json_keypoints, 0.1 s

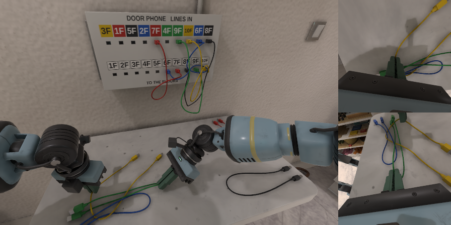R 515 36 770, -33 67 -67, 90 44 0, 3. L 485 245 783, 13 -1 -99, -4 -100 1, 3. Base. Head 2 31. Camera 241 3 1207, 86 3 -51, 3 -100 0
{"right": {"points": [554.6, -44.0, 849.5, 504.9, 31.3, 769.5, 525.4, 41.4, 769.5]}, "left": {"points": [468.7, 246.2, 902.2, 484.3, 233.5, 783.4, 485.3, 256.1, 783.3]}, "base": [0.0, 0.0, 0.000], "head": [0.035, 0.540]}

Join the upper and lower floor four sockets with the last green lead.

{"right": {"points": [562.1, -59.8, 848.3, 513.7, 17.2, 769.5, 531.7, 25.9, 769.4]}, "left": {"points": [468.5, 246.2, 902.0, 484.2, 234.9, 783.2, 485.1, 254.8, 783.1]}, "base": [0.0, -0.2, 0.000]}
